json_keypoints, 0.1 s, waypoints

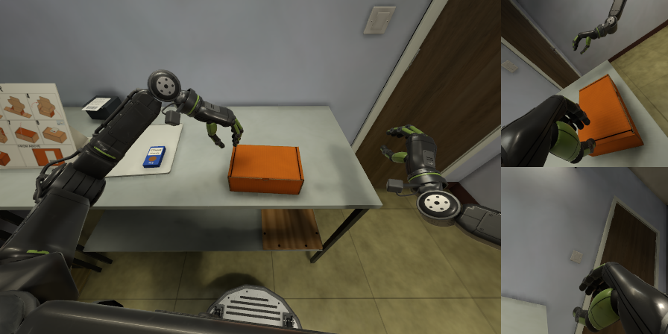R 552 -363 996, 88 15 -46, 48 -21 85, 29, tips 15 25 124, 21 69 125, 4 69 125, -12 70 122, -27 72 109. L 512 117 981, 3 -13 -99, -27 95 -14, 24, tips 15 -27 124, 21 -66 126, 4 -66 125, -13 -67 121, -28 -69 109. Base. Head 6 49. Camera 100 5 1349, 66 7 -75, 10 -99 0
{"right": {"points": [446.7, -380.6, 1050.7, 540.1, -357.6, 974.8, 563.8, -368.2, 1016.8], "thumb": [14.7, 24.8, 124.0], "index": [21.2, 69.2, 125.2], "middle": [4.0, 69.2, 125.3], "ring": [-12.3, 69.5, 121.9], "little": [-27.5, 71.7, 109.4]}, "left": {"points": [508.0, 132.9, 1100.1, 505.8, 137.9, 978.2, 517.7, 96.1, 984.2], "thumb": [15.0, -27.5, 124.2], "index": [20.8, -66.3, 125.5], "middle": [4.0, -66.4, 124.9], "ring": [-12.9, -67.3, 121.2], "little": [-27.7, -69.1, 109.0]}, "base": [0.0, 0.0, 0.000], "head": [0.101, 0.849]}

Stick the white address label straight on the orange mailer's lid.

{"right": {"points": [446.6, -381.9, 1050.8, 539.9, -358.5, 974.9, 563.7, -368.7, 1017.3], "thumb": [15.2, 25.3, 124.8], "index": [21.4, 68.5, 125.3], "middle": [4.0, 69.8, 124.7]}, "left": {"points": [508.1, 133.1, 1100.1, 505.7, 138.2, 978.1, 517.8, 95.8, 984.3], "thumb": [15.0, -26.9, 124.8], "index": [20.6, -66.6, 125.6], "middle": [4.0, -66.6, 124.9], "ring": [-12.9, -67.1, 121.2], "little": [-27.7, -69.3, 108.9]}, "base": [6.7, 9.6, 0.026]}
